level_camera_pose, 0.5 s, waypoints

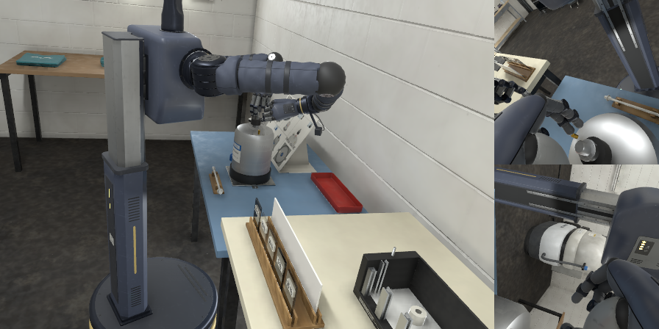R 126 459 1422, -46 50 73, -85 0 -53, 15, tips 15 25 124, 16 68 125, 6 43 75, -10 40 66, -21 39 59. L 92 478 1573, 0 100 0, 35 0 94, 51, tips 15 -14 125, 24 -80 125, 6 -80 125, -10 -41 66, -21 -39 59. Base. Camera 1502, 4 42 91, 99 -10 0
R531615605454550573415500447015t500500500i500500500m500500500r500500500l500500500 L523620643500600500535500594051t500500500i500500500m500500500r500500500l500500500 B500500500

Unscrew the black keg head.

R531615605454550573415500447016t500499500 L523628643500600500535500594051i500501500r500500499l499500500
